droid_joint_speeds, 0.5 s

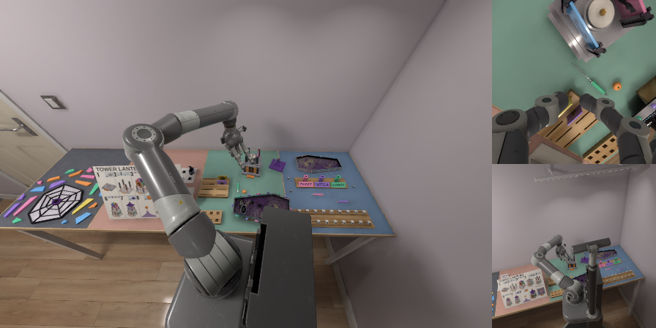R joints 33 66 -77 91 33 93 73, 164 -570 179, -8 5 -100, -78 62 9, 14, tips 0 -20 176, 30 125 157, 0 17 178, -30 122 159. Torso joints 814. Base. Head -78 48. Camera -43 79 860, 14 -65 -74, -98 -21 0

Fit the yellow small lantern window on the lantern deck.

[-0.38, 0.39, -0.13, 0.33, 0.44, 0.20, 1.12, 0.91, 0.000, 0.000, 0.000, 0.000, 0.000, 0.000, 0.000, 0.000, 0.000, 0.000, 0.002, -0.002, 0.000, 0.000, 0.000, 0.000, 0.00, 0.00]
